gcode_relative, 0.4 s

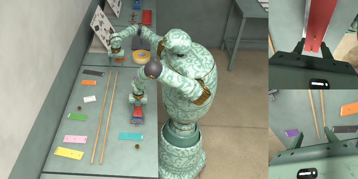R 397 -371 161, 0 0 -100, 94 -34 0, 73. L 357 19 63, 0 0 -100, -94 35 0, 54. Base. Camera 747 1191 1251, -23 -74 -64, -96 29 1

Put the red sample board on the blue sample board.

T2 G91 G1 X0.5 Y-0.5 Z-24.5 A0.1 B0.1 C0.0 S43.9
